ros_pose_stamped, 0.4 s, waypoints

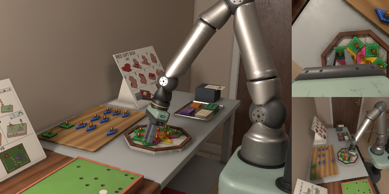R 433 88 36, 21 22 -95, 71 -70 0, 26. Camera -93 1085 526, 46 -84 -28, -88 -48 1
pose: {position: {x: 0.4331, y: 0.0876, z: 0.0357}, orientation: {x: -0.912, y: -0.380, z: -0.143, w: 0.061}}
gripper: {position: 0.0258}

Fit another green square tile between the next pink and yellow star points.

pose: {position: {x: 0.4331, y: 0.0876, z: 0.0517}, orientation: {x: -0.912, y: -0.380, z: -0.143, w: 0.061}}
